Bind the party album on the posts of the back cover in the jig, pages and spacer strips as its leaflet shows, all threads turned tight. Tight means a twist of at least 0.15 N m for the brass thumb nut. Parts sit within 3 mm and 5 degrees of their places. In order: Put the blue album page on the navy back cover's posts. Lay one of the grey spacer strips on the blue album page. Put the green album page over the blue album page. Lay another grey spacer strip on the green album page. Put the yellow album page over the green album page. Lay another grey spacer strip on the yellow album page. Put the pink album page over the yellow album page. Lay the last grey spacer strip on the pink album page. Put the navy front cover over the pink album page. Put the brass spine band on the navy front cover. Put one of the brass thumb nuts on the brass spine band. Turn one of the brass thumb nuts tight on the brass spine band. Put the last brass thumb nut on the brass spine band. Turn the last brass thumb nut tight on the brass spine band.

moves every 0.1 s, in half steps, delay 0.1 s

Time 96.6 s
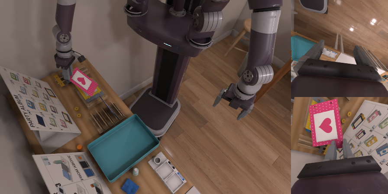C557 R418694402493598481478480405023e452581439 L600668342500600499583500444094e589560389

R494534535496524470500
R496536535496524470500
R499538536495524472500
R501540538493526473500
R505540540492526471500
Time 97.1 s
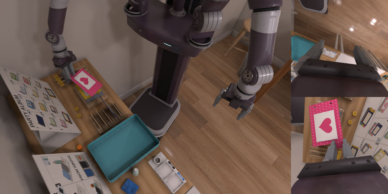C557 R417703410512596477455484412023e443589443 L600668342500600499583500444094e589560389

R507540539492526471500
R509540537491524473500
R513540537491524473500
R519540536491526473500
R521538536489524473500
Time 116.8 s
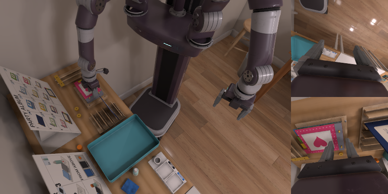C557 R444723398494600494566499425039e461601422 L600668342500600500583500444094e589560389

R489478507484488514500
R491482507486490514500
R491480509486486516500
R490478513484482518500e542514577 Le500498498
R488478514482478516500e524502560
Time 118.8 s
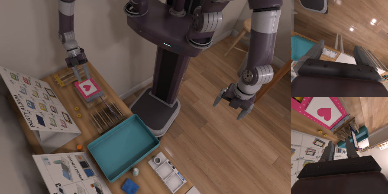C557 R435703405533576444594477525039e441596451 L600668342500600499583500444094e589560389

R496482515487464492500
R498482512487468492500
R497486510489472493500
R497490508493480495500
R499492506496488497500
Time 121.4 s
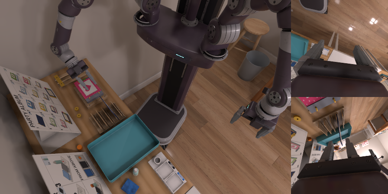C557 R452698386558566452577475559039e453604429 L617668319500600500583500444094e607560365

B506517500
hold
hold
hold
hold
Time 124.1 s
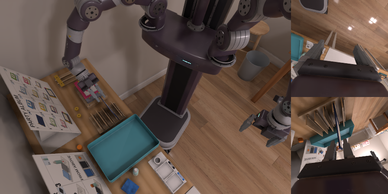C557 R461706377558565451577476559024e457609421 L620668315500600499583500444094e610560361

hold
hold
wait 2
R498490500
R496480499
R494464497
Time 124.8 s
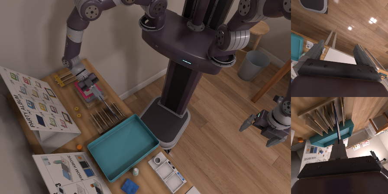C557 R461705377558565451577476559001e457607421 L620668315500600499583500444094e610560361

R491452495
R486448498502504498500
R480454501503510494500
R473466507504516487500
R470478514508522483500
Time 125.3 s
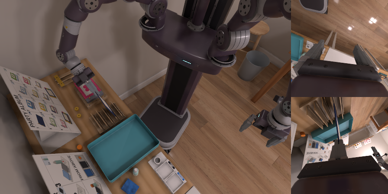C557 R458694376558564449579473555001e458600422 L620668315500600499583500444094e610560361

R466490520509528479500
R465498523509530479500
R465504527509530477500
R465508529507532477500
R466512533507532477500
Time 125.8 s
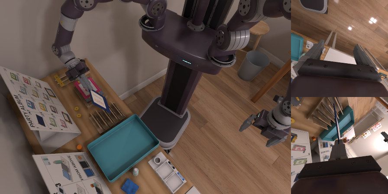C557 R448693381556557440582453531001e453603429 L620668315500600499583500444094e610560361

R468514534505532477500
R470514536503532475500
R471516538503532475500
R471518538501532476500
R473518540501532476500
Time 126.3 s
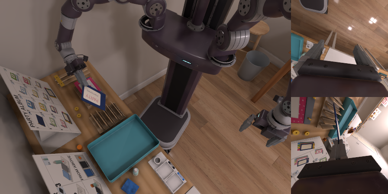C557 R440697390548548427575435506001e448610439 L620668315500600499583500444094e610560361

R477518543499532476500
R479520545497532476500
R481522545495532476500
R483520544495532476500
R486520546493532477500
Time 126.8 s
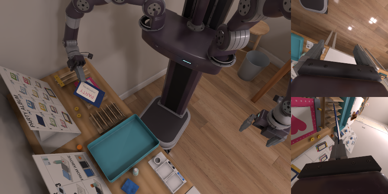C557 R434703401534537414558419489001e445620452 L620668315500600499583500444094e610560361

R490522546493532477500
R494524545491532477500
R496524545489532479500
R498524545487532479500
R500524544487532479500
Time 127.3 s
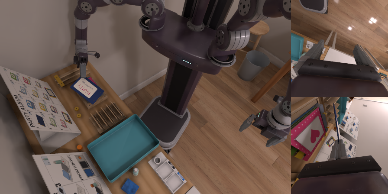C557 R431709413514524404536409482001e447630465 L620668315500600499583500444094e610560361

R503524542485532480500
R507524539484532482500
R509524537484530484500
R506522533486526486500
R505520524491520489500
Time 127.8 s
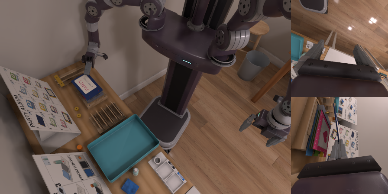C557 R432716424490510401516402488001e452642476 L620668315500600499583500444094e610560361

R504516514495512493500
R503510506498506496500
R502504504
R502502502
hold
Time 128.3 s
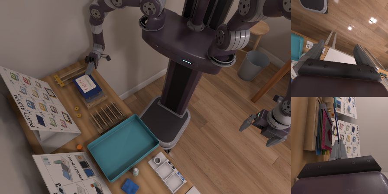C557 R433719426483507402510401491001e455648480 L620668315500600499583499444094e610560361

hold
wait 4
R502504502
R502508502502500500500
R504508501
R504504501502500500500
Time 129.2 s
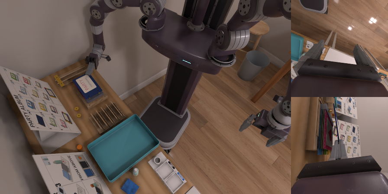C557 R433720427483507402510401491001e455649480 L620668315500600499583499444094e610560361

R502502500
hold
R502502500
R502502502
R502506502
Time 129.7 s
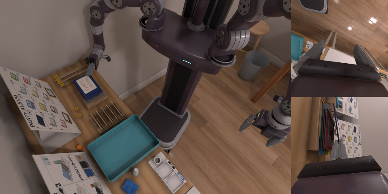C557 R433722427483509402510401490001e455650480 L620668315500600499583499444094e610560361

R500508500
R498508500
R496508501
R500510502
R502506502502500502500
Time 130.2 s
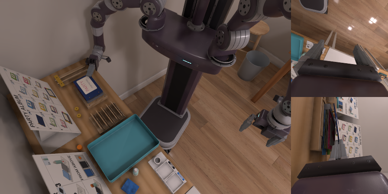C557 R433724427483508402510401490002e456653479 L620668315500600499583499444094e610560361

R506504501
R506500501
R504500503
R501500504
R498500498
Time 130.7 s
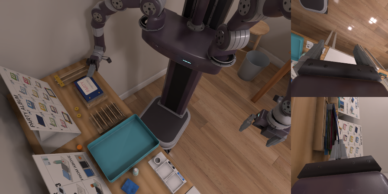C557 R433725427483509402510401489001e456653480 L620668315500600499583499444094e610560361

R499500494
R500500498
R502500502
hold
hold
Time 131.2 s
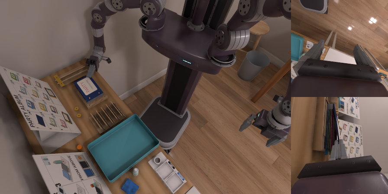C557 R433725427483509402510401490001e456654479 L620668315500600499583499444094e610560361

R500498502
hold
hold
R502498502500500500511
hold
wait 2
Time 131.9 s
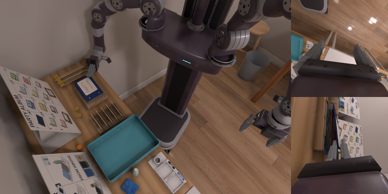C557 R433725427483509402510401489013e456654479 L620668315500600499583499444094e610560361

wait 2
R502500502
R504500503
R509500509
R512498513
R516498514
R518500516
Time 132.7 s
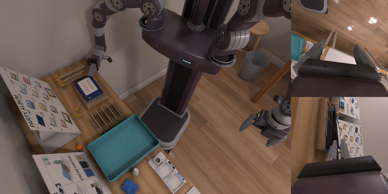C557 R435725429483509402510401489013e457654481 L620668315500600499583499444094e610560361

R518500518
R520498518502500500500
R516498518508502497500
R514498516515504494503
R510500515523506493500
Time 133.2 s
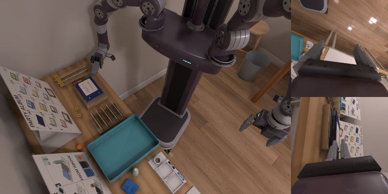C557 R439726433482513402509401486012e459652485 L620668315500600499583499444094e610560361

R506500513529508490500
R502500512535508488500
R502500512537508487503
R502500512537508487500
R502500512535510488500
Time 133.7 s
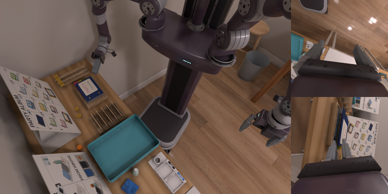C557 R440726437477541412497409459019e456636487 L620668315500600499583499444094e609560361

R500500514537510487500
R500500514537508487503
R502498514537508487500
R502498514537510487500
R502498516536510485500
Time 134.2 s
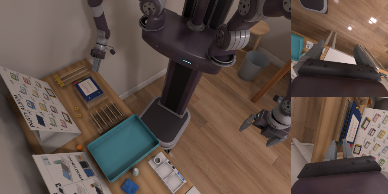C557 R440726440476569432483428433022e454619481 L620668315500600499583499444094e609560361

R502498516536510485504
R502496516537510487500
R502496516537510487500
R502496518537510487500
R504496518537508487503
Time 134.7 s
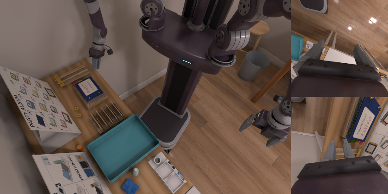C557 R441726444481589459468455416026e454606469 L620668315500600499583499444094e609560361

R502496518539508489500
R502496518539508489500
R502494516533508490500
R502494514529508490500
R501494510521508491500
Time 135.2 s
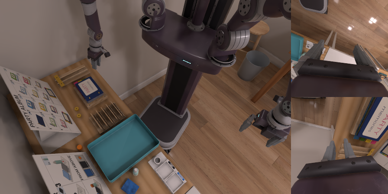C557 R442725449489599490458487410029e457600455 L620668315500600499583499444094e609560361

R501494508515506494503
R501496506510504497500
hold
hold
hold
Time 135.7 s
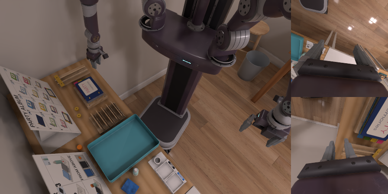C557 R442724450493600501454497411032e461599450 L620668315500600499583499444094e610560361

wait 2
B499496500
B496484500
B492468500
R495502509500500498500 B489457500
B488455500
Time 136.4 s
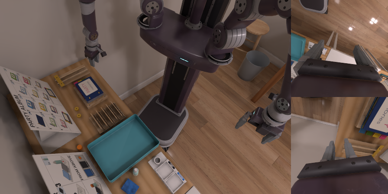C557 R435724458493600501455498411032e453599459 L614668322500600500583500444094e602559370

R495502507 B490462500
B494476500
hold
hold
hold
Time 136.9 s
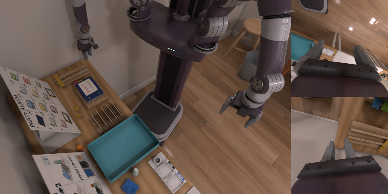C557 R427724467494600501455498411032e446599467 L605667332500600499583499444094e595560378

hold
hold
hold
hold
hold
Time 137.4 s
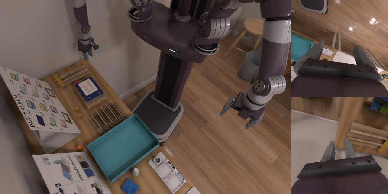C557 R427724467494600501454498411032e445599467 L605667332500600499583499444094e595560378

hold
R493500491498502500500
R477502481496506499500
R459504465498512498500
R443504451502516498500
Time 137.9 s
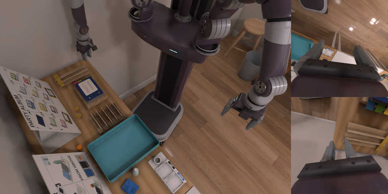C557 R424724464494600500452497412032e442599466 L606668332500600499583500444094e595560378

R436506444502518498500
R436506442500518498500
R434506438498518498500
R427506433498518500500
R425510431498520500500
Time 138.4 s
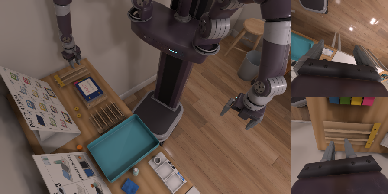C557 R406727447498600502437500422032e432605453 L605668332500600499583499444094e595560378

R423514429498522498500
R427516433498520498500
R434516440498518500500
R448516454498514500500
R464514470498508500500
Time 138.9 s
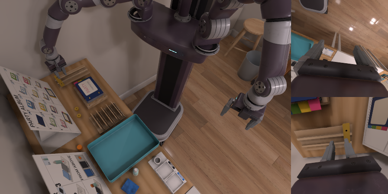C557 R389731432500600501425501433032e432619446 L605668331500600499583499444094e595560378

R480510486498504502500
R491506495
hold
hold
R500498502
hold
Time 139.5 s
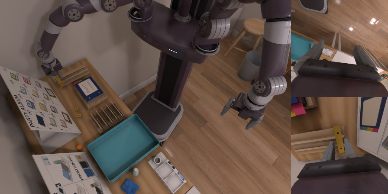C557 R386733429500600500424500435032e432627445 L605668332500600499583499444094e595560378

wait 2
R500504502500502500500
R500510502
R501516504
R501518504
R501516504
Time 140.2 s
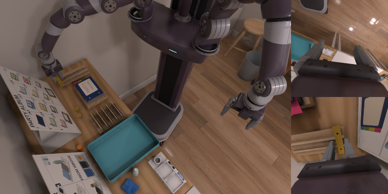C557 R385737429500600501423500436032e432631445 L605668332500600499583499444094e595560378

R502510502
R502504500
R502502500
hold
hold
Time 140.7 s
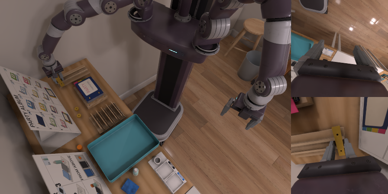C557 R385738429500600501423500436031e433633445 L606668332500600499583499444094e595560378

hold
hold
R502498502
hold
R500498502500500500497
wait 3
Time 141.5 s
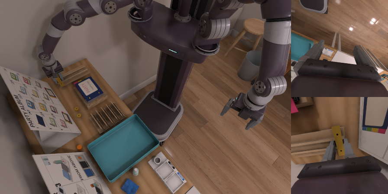C557 R385738429500600500423500436029e433633446 L605668332500600499583499444094e595560378

hold
R502498500500500500471
hold
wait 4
R502492502
R506482499500498500500
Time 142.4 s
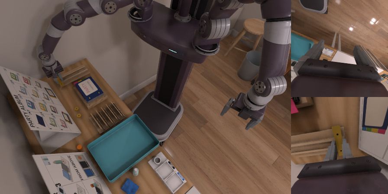C557 R385738429500600501423500436021e433633445 L605668332500600499583499444094e595560378

R512466497500490500500
R523452491500482500500
R534442484500474500500
R544442478500466498500
R551454475500462498500
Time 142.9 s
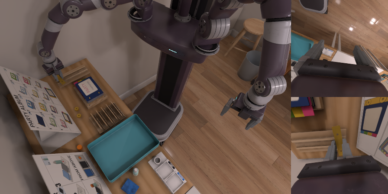C557 R389730427499600500431500428021e433620443 L605668332500600499583499444094e595560378

R557470473500460498500
R559484470500460500500
R559492470500460500500
R559496470500460498500
R559498470500458498500
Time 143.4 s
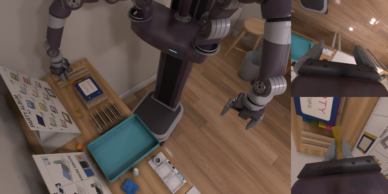C557 R403723420499600500460500408021e438607437 L605668331500600499583499444094e595560378

R559498470500458498500
R559498472500460500500
R557498473500460500500
R557500473500460500500
R555498473500460498500
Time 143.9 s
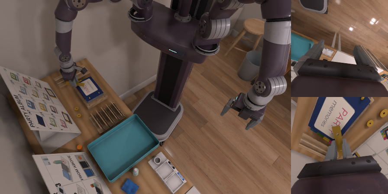C557 R419723411499600500500500400021e446603427 L606668331500600499583499444094e595560378

R557498473500460498500
R555498473500460500500
R555500473500460500500
R555500473500460498500
R555498473500460498500
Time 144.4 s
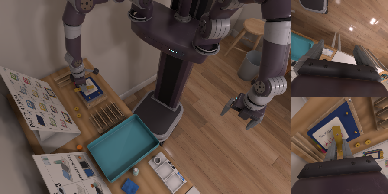C557 R432723404499600500532501405021e452601421 L606668331500600499583499444094e595560378

R549500476500464500500
R544502480500470500500
R533504488500478498500
R519502492500486498500
R508502497500492500500
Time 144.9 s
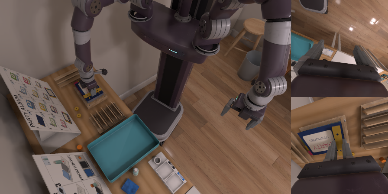C557 R444724398499600501559501419021e459600414 L606668331500600499583500444094e595560378

R502500500
hold
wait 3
R499498504
hold
hold
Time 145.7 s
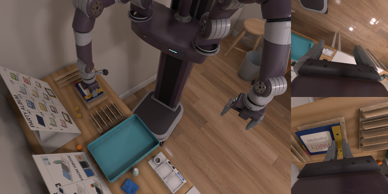C557 R445724397499600501561501421021e460601414 L606668331500600499583500444094e595560378

hold
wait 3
R500504502498500500500
R500508502
R500508502
R500504502
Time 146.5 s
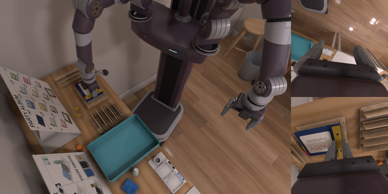C557 R445725397499600500561500421021e459602414 L606668331500600499583500444094e595560378

hold
hold
R500500502
R500504502
R500506502
R500508502
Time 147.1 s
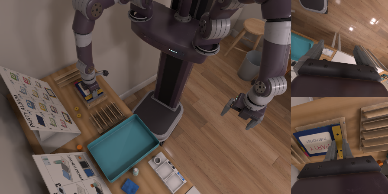C557 R445726397499600500561500421021e459603414 L606668331500600499583500444094e595560378

R498510502
R496508502
R498506502
R502502502
R504502503
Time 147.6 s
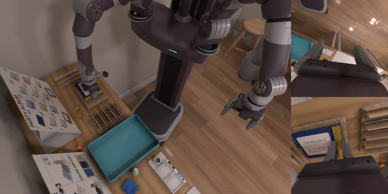C557 R445729397499600500561500421021e459605413 L606668331500600499583500444094e595560378

R506500503
R502500504
R499498506
R498498502
R498500496
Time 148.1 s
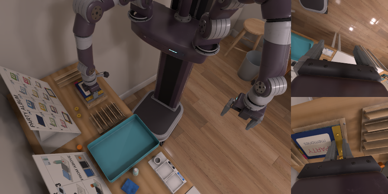C557 R445729397499600500561500421021e459605413 L606668331500600499583500444094e595560378

R498500498
R500500502
R501500504
R501500504
hold
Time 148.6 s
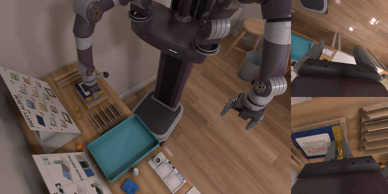C557 R445729397499600500561500421021e459606413 L606668331500600499583500444094e595560378

hold
R500500502500500500511
hold
hold
hold
R498486502500498500504
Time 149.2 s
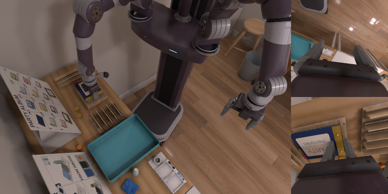C557 R445729397499600500561501421032e459606413 L606668331500600499583500444094e595560378

R496472501500494500506
R490466497498486500500
R481468494498476500500
R475474493498468502500
R473480491498462502500
